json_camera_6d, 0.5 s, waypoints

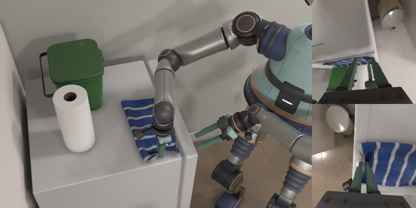R 15 172 1327, -3 64 76, -28 -74 61, 9. L 152 129 1331, -79 43 44, 3 74 -67, 40. Camera 1113, 1 -67 -74
{"right": {"position": [0.015, 0.172, 1.327], "rotation": [-0.960, 0.192, -0.206, -0.279, -0.740, 0.612], "gripper": 0.009}, "left": {"position": [0.152, 0.129, 1.331], "rotation": [0.608, 0.523, 0.597, 0.026, 0.738, -0.674], "gripper": 0.040}}

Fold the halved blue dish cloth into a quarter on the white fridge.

{"right": {"position": [0.013, 0.169, 1.335], "rotation": [-0.960, 0.192, -0.204, -0.278, -0.742, 0.610], "gripper": 0.007}, "left": {"position": [0.152, 0.130, 1.330], "rotation": [0.609, 0.523, 0.597, 0.026, 0.739, -0.674], "gripper": 0.040}}
